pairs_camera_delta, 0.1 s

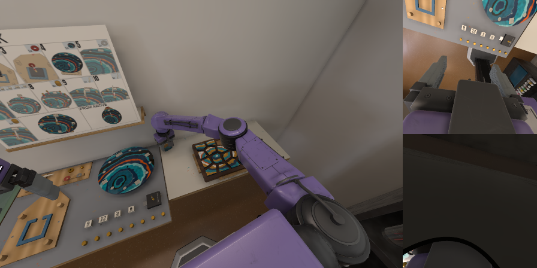R -200 68 774, -8 62 78, 74 -49 47, 46. L -388 150 292, 0 69 72, 90 -31 30, 94. Base. Camera 627, 0 -69 -72

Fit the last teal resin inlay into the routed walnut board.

R: position x=+1 y=-1 z=-1 rotation rx=+0.1 ry=+0.0 rz=+0.0 grip=-9 | L: position x=+0 y=+0 z=+0 | base forward=+0 left=+0 turn_left=+0.0
